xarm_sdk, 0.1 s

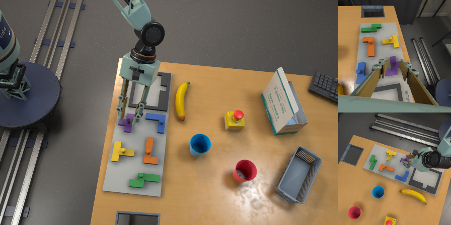R 786 -430 62, -17 -54 -83, -96 29 1, 44. Camera 892 -927 1057, 4 47 -88, 100 6 8
arm.set_servo_cartesian([786.3, -429.6, 61.8, 179.4, -34.3, -106.7])
arm.set_gripper_position(215)

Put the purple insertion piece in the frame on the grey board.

arm.set_servo_cartesian([785.3, -431.4, 51.8, 179.9, -34.2, -106.7])
